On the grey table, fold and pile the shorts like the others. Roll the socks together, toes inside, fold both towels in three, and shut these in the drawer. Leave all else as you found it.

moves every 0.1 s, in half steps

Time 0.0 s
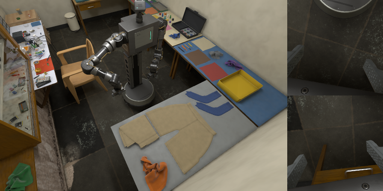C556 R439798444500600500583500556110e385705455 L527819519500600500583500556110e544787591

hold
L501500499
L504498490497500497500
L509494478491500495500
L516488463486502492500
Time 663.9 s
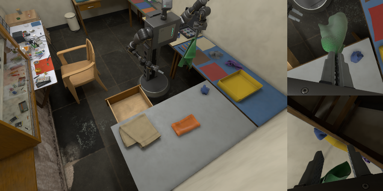C556 R563822550586524455517570569044e460781621 L624693547500600500599500485004e645625609

hold
hold
hold
hold
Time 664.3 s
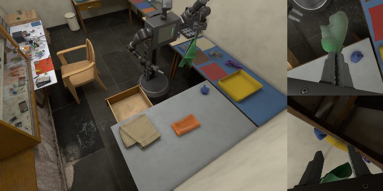C556 R563822550586524455517570569044e460781621 L624693547500600500599500485004e645625609

hold
hold
hold
hold
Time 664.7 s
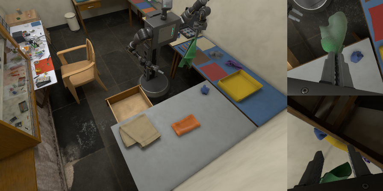C556 R563822550586524455517570569044e460781621 L624693547500600500599500485004e645625609

hold
hold
hold
hold
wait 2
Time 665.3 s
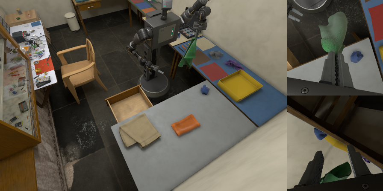C556 R563822550586524455517570569044e460781621 L624693547500600500599500485004e645625609

hold
hold
hold
hold
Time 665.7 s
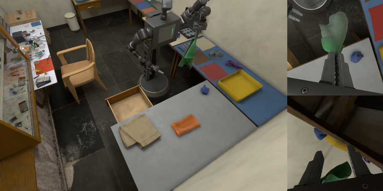C556 R563822550586524455517570569044e460781621 L624693547500600500599500485004e645625609

hold
hold
hold
hold
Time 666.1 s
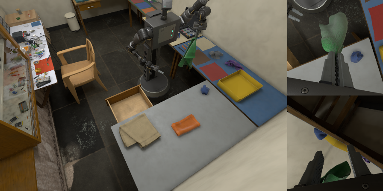C556 R563822550586524455517570569044e460781621 L624693547500600500599500485004e645625609

hold
hold
hold
hold
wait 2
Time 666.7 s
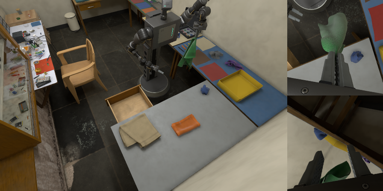C556 R563822550586524455517570569044e460781621 L624693547500600500599500485004e645625609

hold
hold
hold
hold
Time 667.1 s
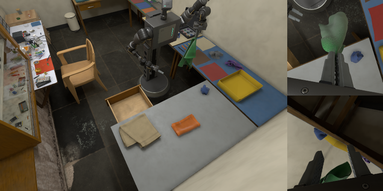C556 R563822550586524455517570569044e460781621 L624693547500600500599500485004e645625609

hold
hold
hold
hold
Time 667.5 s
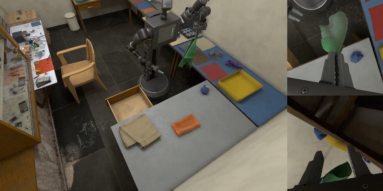C556 R563822550586524455517570569044e460781621 L624693547500600500599500485004e645625609

hold
hold
hold
hold
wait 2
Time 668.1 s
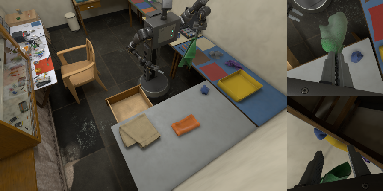C556 R563822550586524455517570569044e460781621 L624693547500600500599500485004e645625609

hold
hold
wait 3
R501498499500500500490 L500500500500500500500
R505490494494498500500 L501500499500506500500
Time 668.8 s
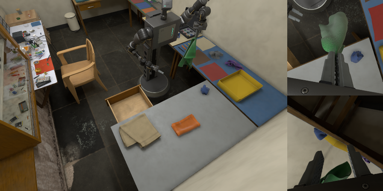C556 R563822550586524455517570569044e460781621 L624693547500600500599500485004e645625609

R510480490486496500500 L503498497500514500500
R516468483476494499500 L504498496500524500500
R520460475469492501500 L504498496500530500500
R523454472466490501500 L505498494500534500500
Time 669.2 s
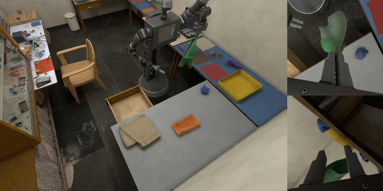C556 R567815546588516455514581557034e460783617 L625693546500600500595500467004e644625609

R525452474466490501500 L505498494500536500500
R523452475465490500500 L505498494500536500500
R522454477465490500500 L505498494500536500500
R522454477466490501500 L504498496500538500500
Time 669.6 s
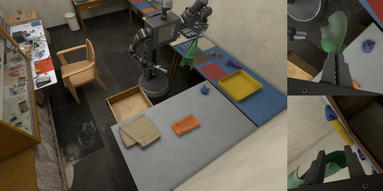C556 R571805541591506459510593536034e461787610 L626693545500600500583500445004e642624609

R522454477466490501500 L504500496500538500500
R522454480466490501500 L505500494500536500500e487492505
R521454481465490500500 L505498494500536500500
R519454482465490500500 L507498496500536500500
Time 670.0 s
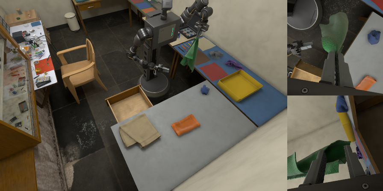C556 R576796537594497465508599513034e461790601 L627692543500600500567500425004e640623610

R518454484466490501500 L506498497500536500500e497502497
R517456485466490501500 L505498494500536500500
R517456485466490501500 L505500494500538500500e500502494
R517454485465490500500 L507498496499536499500e498500496
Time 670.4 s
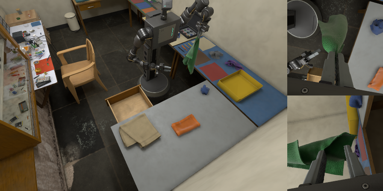C556 R579788534596491472508599493034e462793591 L628692543500600500549500413004e640623609

R517456488466490501500 L506500497499536499500e501502496
R514456491466490501500 L506498497500536500500e501504493
R513456493466490501500 L507500496500536500500
R511456494465490500500 L505500494500536500500
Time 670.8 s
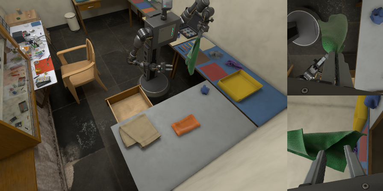C556 R582778532597485483509594467034e462794580 L630692542500600500522500403004e640624608

R511458494465490500500 L505500494500536500500
R510458495467490500500 L504498496500536500500e496500496
R510458495467490500500 L506498497500536500500
R511458497466490501500 L506500497500536500500e501502496
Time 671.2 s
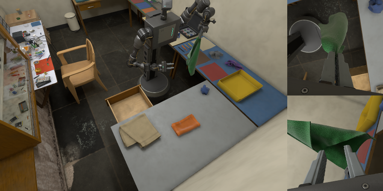C556 R584770531598482494512584447034e463795569 L631692541500600500498500400003e639624608

R511458497466490501500 L507500496500536500500
R510458498466490501500 L507500496500536500500
R508458497465490500500 L507500496500536500500e497500497
R508458497465490500500 L506500497499536499500e503504494
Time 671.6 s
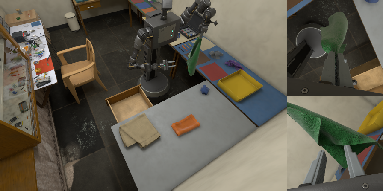C556 R586761530598482505516568429034e465793556 L632692540500600500473500404003e639624607

R508460497466490501500 L506500497499536499500
R510460498466490501500 L506500497500536500500
R507460498466490501500 L506498497500536500500e498500496
R507460498466490501500 L506498497500536500500
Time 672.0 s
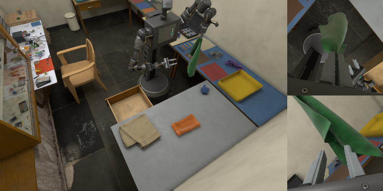C556 R588753530598485516521550416034e467790542 L633692539500600500450500414003e639624606

R507462498466490501500 L506500497500536500500
R508462500466490501500 L507500496500538500500e498500496
R507462501466490501500 L506500497500536500500e503502494
R506460503465490500500 L506500497500536500500
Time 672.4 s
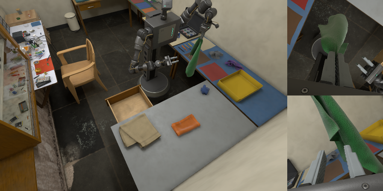C556 R590745530596490526527528408034e471785529 L634692538500600500430500429003e639624606

R504462501466490501500 L506500497500536500500e501502496
R503462503466490501500 L506498497500536500500
R503464503466490501500 L506498497500536500500
R503470503472490501500 L506500497500530500500
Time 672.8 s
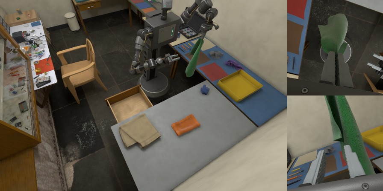C556 R590739530594497533533509406034e475777517 L635692538500600500416500446003e638624605

R502478504480494501500 L504500498500522500500
R500486503489496500500
hold
hold
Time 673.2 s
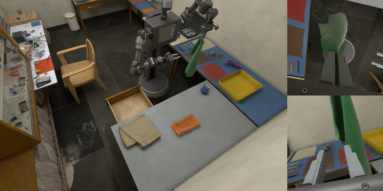C556 R590736531593500536536500407034e477773511 L636692537500600500411500454003e638624605

R500500500 L500500500500502500500
hold
hold
hold
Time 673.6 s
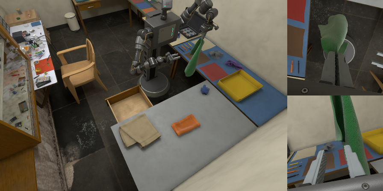C556 R590736531593500536536500407034e477773512 L636692537500600500411500455003e638624605

hold
hold
hold
hold
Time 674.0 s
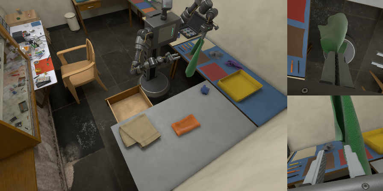C556 R590736531593500536536500407034e477773512 L636692537500600500411500455003e638624605

hold
hold
hold
hold
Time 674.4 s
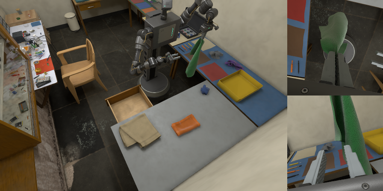C556 R590736531593500536536500407034e477773512 L636692537500600500411500455003e638624605

hold
hold
hold
hold
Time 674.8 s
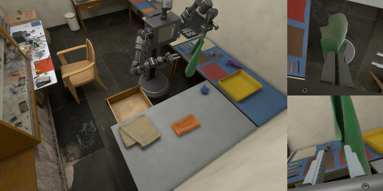C556 R590736531593500536536500407034e477773512 L636692537500600500411500455003e638624605

hold
hold
hold
hold
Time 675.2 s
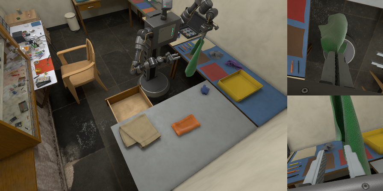C556 R590736531593500536536500407034e477773512 L636692537500600500411500455003e638624605

hold
hold
hold
hold
hold
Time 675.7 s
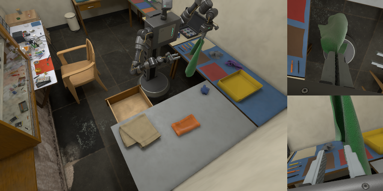C556 R590736531593500536536500407034e477773512 L636692537500600500411500455003e638624605

hold
hold
hold
hold
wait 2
